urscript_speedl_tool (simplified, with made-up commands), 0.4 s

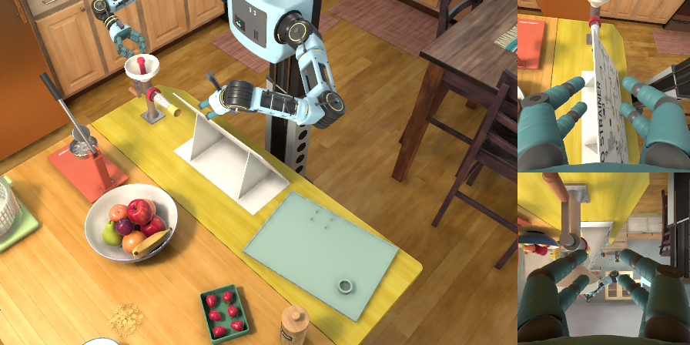R -468 1166 1562, 65 45 -62, 69 0 72, 38, tips 19 -27 131, 19 27 131, -19 27 131, -19 -28 131. L -128 1008 1097, -39 69 61, 74 -16 66, 44, tips 19 30 131, 19 -30 131, -19 -30 131, -19 30 131. Base. Camera 1360, 1 77 63, 100 -1 0

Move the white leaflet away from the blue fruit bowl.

halt
